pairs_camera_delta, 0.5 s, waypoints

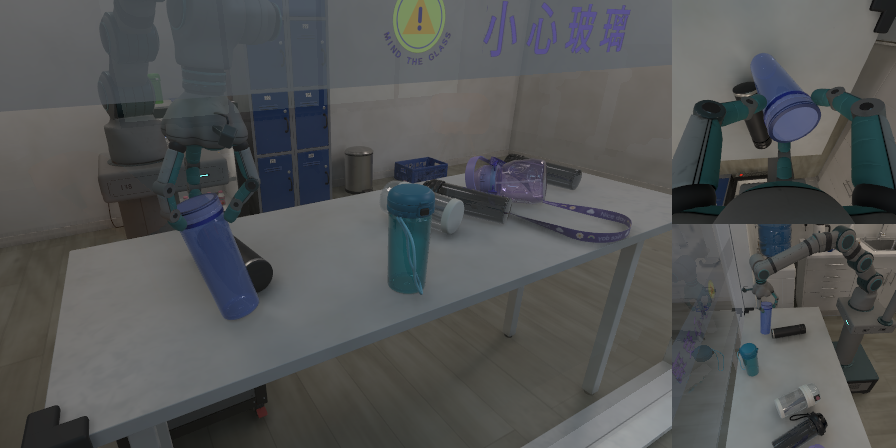R -208 -24 655, -12 91 39, -99 -9 -8, 74, tips 0 -38 179, 46 26 180, -43 25 180. Camera 434, -2 -92 -40

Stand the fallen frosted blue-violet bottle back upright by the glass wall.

position x=+37 y=+1 z=+2 rotation rx=-0.5 ry=-4.3 rz=+10.0 grip=-15 thumb thumb_x=+0 thumb_y=+2 thumb_z=+0 index index_x=-7 index_y=-2 index_z=-1 middle middle_x=+6 middle_y=-3 middle_z=-1
